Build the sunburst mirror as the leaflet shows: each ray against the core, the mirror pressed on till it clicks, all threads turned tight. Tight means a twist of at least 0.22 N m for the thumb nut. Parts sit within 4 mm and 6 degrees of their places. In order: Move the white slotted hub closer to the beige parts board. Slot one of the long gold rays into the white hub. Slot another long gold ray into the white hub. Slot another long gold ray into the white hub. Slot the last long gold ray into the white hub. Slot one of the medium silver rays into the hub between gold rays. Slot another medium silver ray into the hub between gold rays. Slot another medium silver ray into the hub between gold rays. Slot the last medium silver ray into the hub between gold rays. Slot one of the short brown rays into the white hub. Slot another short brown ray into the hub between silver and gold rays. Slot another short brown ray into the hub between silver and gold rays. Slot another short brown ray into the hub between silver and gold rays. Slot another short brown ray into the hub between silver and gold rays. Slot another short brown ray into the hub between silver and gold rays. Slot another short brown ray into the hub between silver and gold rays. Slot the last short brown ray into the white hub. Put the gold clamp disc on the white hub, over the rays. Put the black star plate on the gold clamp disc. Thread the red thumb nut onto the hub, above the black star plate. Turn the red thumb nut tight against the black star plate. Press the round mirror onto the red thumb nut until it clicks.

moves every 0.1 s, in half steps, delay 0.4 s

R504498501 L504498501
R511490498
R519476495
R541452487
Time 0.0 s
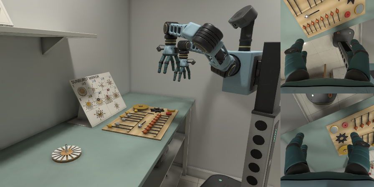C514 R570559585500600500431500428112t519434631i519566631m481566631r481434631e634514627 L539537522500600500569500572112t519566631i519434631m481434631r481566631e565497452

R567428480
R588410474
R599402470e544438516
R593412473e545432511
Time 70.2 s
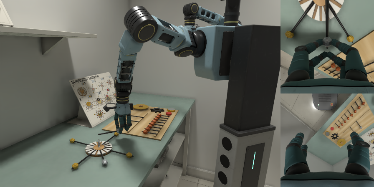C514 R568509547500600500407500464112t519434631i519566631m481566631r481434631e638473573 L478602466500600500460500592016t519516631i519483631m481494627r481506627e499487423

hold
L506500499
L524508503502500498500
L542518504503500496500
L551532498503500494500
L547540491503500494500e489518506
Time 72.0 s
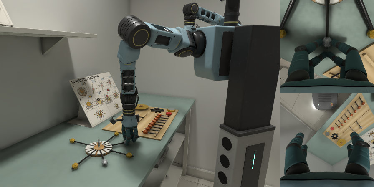C514 R568509547500600500407500464112t519434631i519566631m481566631r481434631e638473573 L487615464503600501464500593016t519516631i519483631m481494627r481506627e493493427

Lt500503500i500497500m500497500r500503500
Lt500505500i500495500m500495500r500505500
Lt500505500i500495500m500490502r500509502
Lt500503500i500498500m500490503r500510503
Lm500491503r500509503
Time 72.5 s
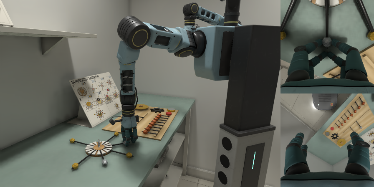C514 R568510547500600500407500464112t519434631i519566631m481566631r481434631e638473573 L486616463503600501464500593019t519517631i519482631m481493628r481507628e493493427

Li500501500r500506502
Lm500496501r500504501
hold
hold
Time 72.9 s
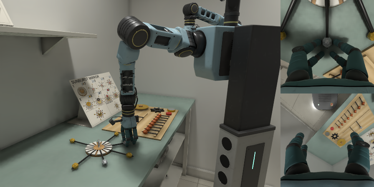C514 R568509547500600500407500464112t519434631i519566631m481566631r481434631e638473573 L486616463503600501464500593028t519522631i519478631m481484630r481516629e493493427

L502486498r500501500
L502470500
L500446508500502500500
L502430523500506502500
L498426555499514504500e519484485
L495434591499522506500
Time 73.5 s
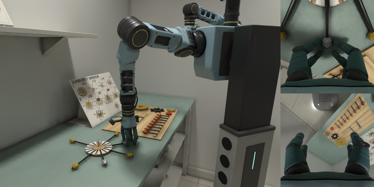C514 R568510547500600500407500464112t519434631i519566631m481566631r481434631e638473573 L486616463503600501464500593028t519522631i519478631m481479631r481521631e493493427

L491454633499532508500
L487474664498538510500
L483488684497542514500
L484494692499544514500
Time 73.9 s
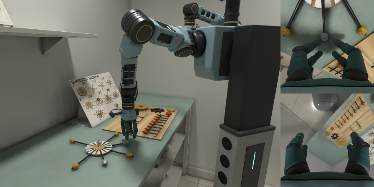C514 R568509547500600500407501464112t519434631i519566631m481566631r481434631e638473573 L486606466502600501467500594028t519522631i519478631m481479631r481521631e497488424

L485494697499546514500
L487494695501546515500
L487496697503546515500
L488496693503546515500e475558652
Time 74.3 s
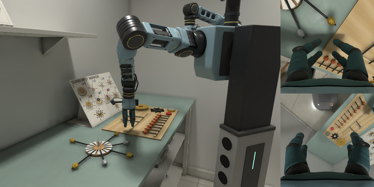C514 R568509547500600500407500464112t519434631i519566631m481566631r481434631e638473573 L483601489498600499485500599028t519522631i519478631m481479631r481521631e489495432

L488500681503544515500
L490502661506538513500
L491504622504530511500
L496506585505522507500
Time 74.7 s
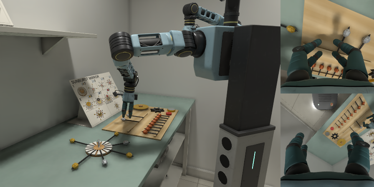C514 R568509547500600500407500464112t519434631i519566631m481566631r481434631e638473573 L480601520491600500510501600028t519522631i519478631m481479631r481521631e479507454

L497504548
hold
hold
hold
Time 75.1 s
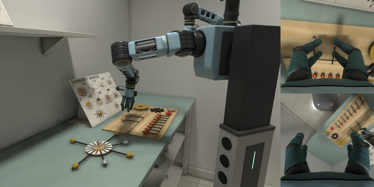C514 R568510547500600500407500464112t519434631i519566631m481566631r481434631e638473573 L478601546485599504531501595028t519522631i519478631m481479631r481521631e478514475

hold
L500516500
L498532500
L498548500
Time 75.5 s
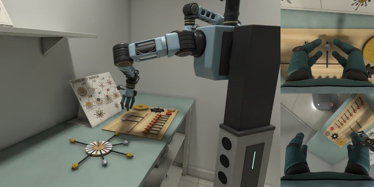C514 R568509547500600500407500464112t519434631i519566631m481566631r481434631e638473573 L477602552484599506536500593028t519522631i519478631m481479631r481521631e479516480

L498554498
L500546498
L502534498t500495500i500505500m500505500r500496500
L502520498
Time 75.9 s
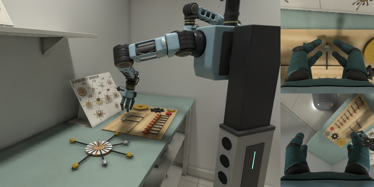C514 R568509547500600500407500464112t519434631i519566631m481566631r481434631e638473573 L477605553484599506536500593028t519522631i519478631m481479631r481521631e479516481

L502510498t500495500i500505500m500505500r500496500
Lt500495500i500505500m500505500r500496500
Lt500499500i500501500m500502500r500499500
Lt500497499i500505498m500507498r500494498
